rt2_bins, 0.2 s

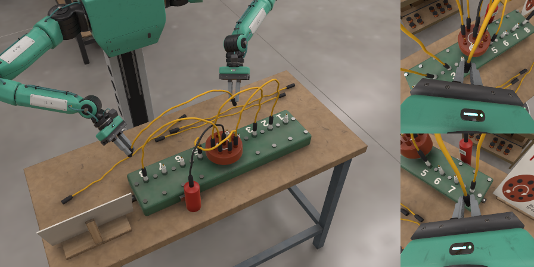R 624 -214 178, 60 37 -71, 63 -76 14, 15. L 622 224 233, 58 -36 -73, -64 -76 -13, 15. Base. Camera 1676 -382 1320, -63 27 -72, 44 89 -5

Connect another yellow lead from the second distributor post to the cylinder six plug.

0 133 169 130 145 120 119 255 133 127 130 112 119 138 255 128 128 128
